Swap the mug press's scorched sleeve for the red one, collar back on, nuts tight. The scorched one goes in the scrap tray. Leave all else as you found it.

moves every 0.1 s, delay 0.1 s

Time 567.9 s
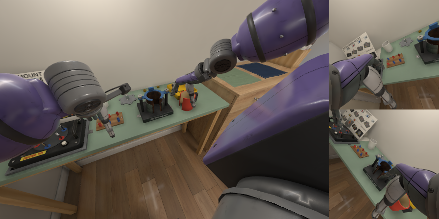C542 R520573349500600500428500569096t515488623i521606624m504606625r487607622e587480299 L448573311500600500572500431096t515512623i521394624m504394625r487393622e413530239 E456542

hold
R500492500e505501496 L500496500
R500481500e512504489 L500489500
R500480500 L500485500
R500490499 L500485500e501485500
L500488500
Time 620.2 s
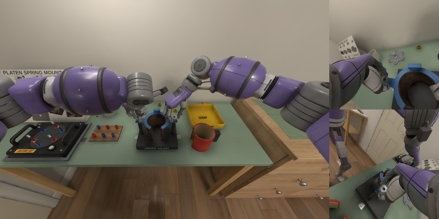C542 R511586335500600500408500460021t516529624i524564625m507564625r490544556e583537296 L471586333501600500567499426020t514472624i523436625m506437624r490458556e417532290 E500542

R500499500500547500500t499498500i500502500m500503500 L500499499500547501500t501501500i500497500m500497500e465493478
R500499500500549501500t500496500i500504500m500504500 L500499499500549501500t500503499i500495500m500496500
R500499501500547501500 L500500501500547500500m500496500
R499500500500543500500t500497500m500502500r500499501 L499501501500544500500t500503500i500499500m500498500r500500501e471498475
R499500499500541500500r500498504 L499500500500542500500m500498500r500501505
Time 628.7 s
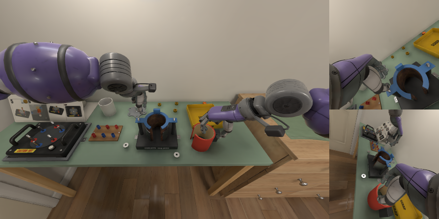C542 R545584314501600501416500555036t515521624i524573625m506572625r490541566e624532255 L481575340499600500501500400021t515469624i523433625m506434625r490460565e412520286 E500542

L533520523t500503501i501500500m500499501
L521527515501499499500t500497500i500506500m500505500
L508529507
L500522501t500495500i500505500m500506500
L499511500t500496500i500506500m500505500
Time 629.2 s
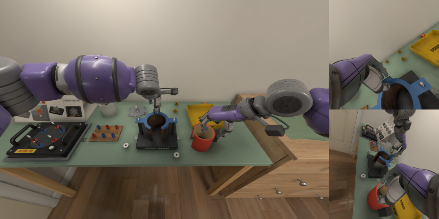C542 R546584314501600500416500555036t515521624i524573625m506572625r490541566e624532255 L491587347500600500503500400016t515469624i524438626m506438625r490460566e422527293 E500542

L500502500500500500500i500506500m500505500
Lt500496500i500506500m500506500
Lt500501500i500501500m500503500
Lt501493498i499504498m500503498r500500499
Lt501486495i498507497m500505496r500500497
Rt500497501i500504500m500501501 Lt502481493i498510496m500508495
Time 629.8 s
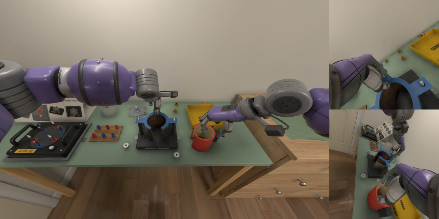C542 R546584314501600500416500555036t515521624i524573625m506572625r490541566e624532255 L491587347500600500503500400010t515467624i524442626m506442626r490460565e422527293 E500542

Rt500483502i500520499m500512501r500500507 Lr500500497
Rt500462496i499540492m500530497r498511532 Lr500500497
Rt498453488i497548484m498547489r496551548
Rt499459481m498542485r496580534 Lr500500497
Rt498477485i498521487m498526488r498579508
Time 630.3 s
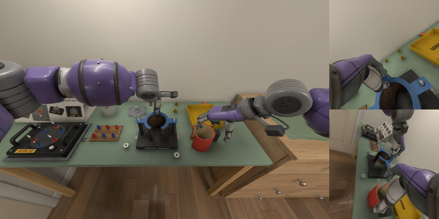C542 R546584314501600500416500555096t514480619i523616616m505609620r487565609e624532255 L491587347500600500503500400008t515465624i524442625m507442625r490460561e422527293 E500542

Rt501490491m499514491r501547490 Lr500499497
Rt501497496r502519491
Ri500501499
L500497500r500499498
L500491500
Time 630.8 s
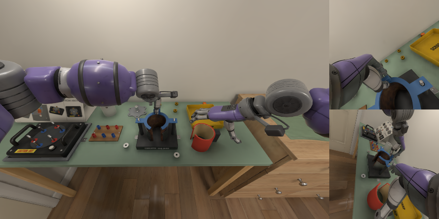C542 R546584314501600500416500555096t515464606i521630607m504630608r488631605e624532255 L491587347500600500503500400008t515465624i524442625m507442625r490459558e422527293 E500542

L500487500e499490499
L500486500r500499499
L499480500500502500500
L496473499500505500500
L483474495500507500500
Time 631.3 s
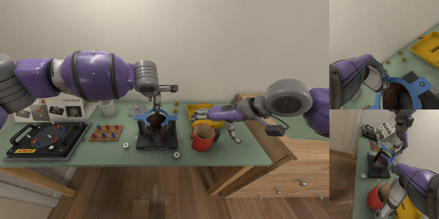C542 R546584314501600500416500555096t515464606i521630607m504630608r488631605e624532255 L490579347500600500501500400008t515465624i524443625m507442625r490457555e420522291 E500542

Ri500499501r500499501 L464483490500509500500e463491478
R491500503t500505506i500494506m500494505r500493506 L451489486500510500500
R479499508t500511510i500488510m500489510r500488510 L447494485499509500500
R467498514t500511509i500488510m500488510r500487510 L447496485499509500500
R459496518t500510506i500489508m500489508r500492506 L447497485499509500500
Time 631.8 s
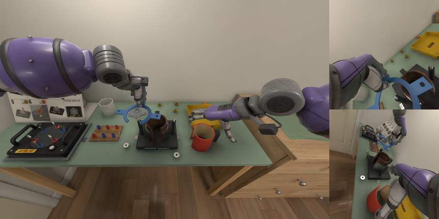C542 R540584316501600500416501555096t515471613i521622614m504623615r488623612e620532263 L469572340500600500485500401008t515465624i524443625m507442625r490457555e398521274 E500542

R454496520i500494504m500494504r500494504 L448497485499509500500
R452496520t500504502i500496502m500496502e467497544 L447497485500509500500e468505454
R451496520t500500501i500498501m500499500e463495542 L448497486500509500500e473504456
R450496521t500497498i500496502m500497501e461496539 L449497486500509500500
R452496521i500500501m500500501e460498534 L457497488499508500500
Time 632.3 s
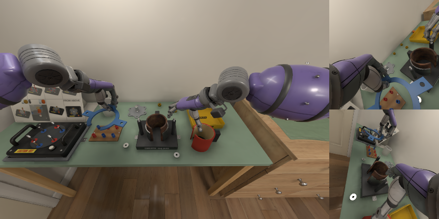C542 R514582326501600500416501555096t515479618i521613620m504614621r488615617e601530286 L441570331500600500468500405008t515465624i524443625m507442625r490457555e382525249 E500542

R453496521t500502501i500501500e458499530 L467497490499506500500
R458500518t500507503i500498501m500499500e462501524 L479498494500504501500
R467507514t500501500i500500499m500500499e469504517 L491500498
R481509508t500502501i500499500m500499500e482505509
Rt500499500i500502499m500501500
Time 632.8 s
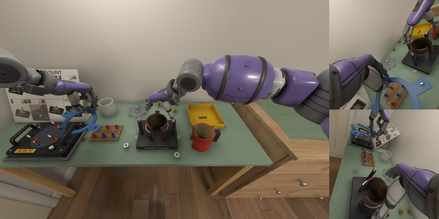C542 R492582335501600500416501554096t515480618i521612621m504613621r488615617e582531297 L429569327500600500461500408008t515465624i524443625m507442625r490457555e380526242 E500542

R500501500t502500501
Rt501500500
R500500500
Rt499500500
hold
R500508500500500501500
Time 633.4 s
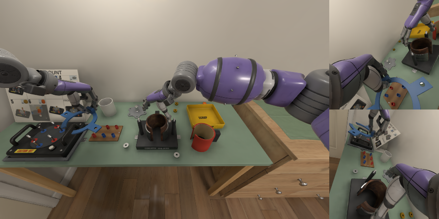C542 R491583335501600500416500555096t516480619i521613620m504614621r488615617e582531297 L429569327500600500461500408008t515465624i524443625m507442625r490457555e380526242 E500542

R501521500499500501500t500502501i500499501r500499501
R501528500499500501500t500507504i500493504m500494504r500493504
R500527500t500512505i500488505m500488504r500488504
R500519500t500513504i500485504m500487503r500487503
R500507500t500513502i500488502m500488501r500489501
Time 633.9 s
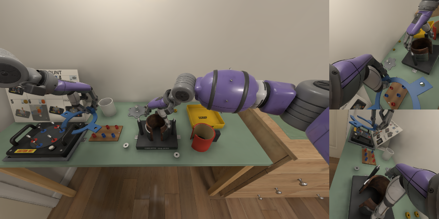C542 R491594335499600499416500555096t515488623i521605624m504606625r488606621e582538296 L429569327499600500461500408008t515465624i524443625m507442625r490457555e380526242 E500542

Rt500498499i500504499m500494500
Rt500493497m500494500r499495500
R500501500t500505501i500488502m500497500r499494500
Rt500531503i499471503m500489500
Rt502555499i499460501m500483500r500497500
